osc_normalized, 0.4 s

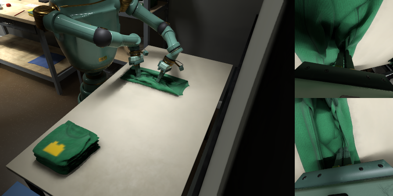R 345 128 33, 39 -15 -91, 34 -90 29, 2. L 474 177 37, -16 -41 -90, 33 -88 34, 4. Base. Camera 1208 -591 763, -57 52 -63, 67 74 1

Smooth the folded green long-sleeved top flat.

[-0.007, 0.010, -0.001, 0.059, 0.021, 0.001, 0.77, -0.017, 0.021, 0.002, 0.000, 0.000, 0.000, 0.74, 0.000, 0.000, 0.000]
